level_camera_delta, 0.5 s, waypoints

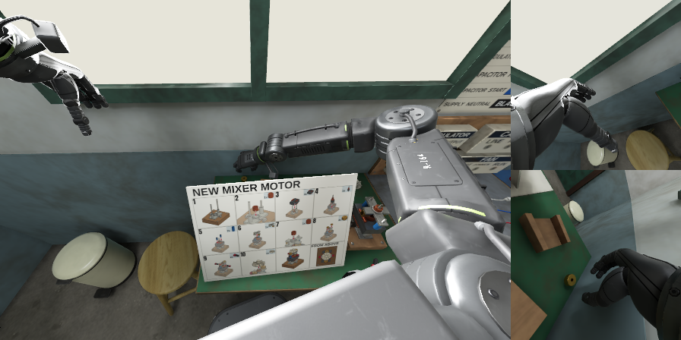R -35 509 455, -3 91 41, -100 -2 -2, 36, tips 13 15 105, 20 63 105, 5 64 105, -8 34 55, -18 33 50. L -305 173 291, 0 100 0, 31 0 -95, 81, tips 13 10 103, 18 -89 104, 3 -90 105, -11 -90 102, -24 -88 86. Base. Camera 1391, 0 75 66, 100 0 0

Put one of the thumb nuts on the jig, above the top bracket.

R487529503501500498499t500500500i500500500m500499500r500500499l500500499 L500500500 B500500500
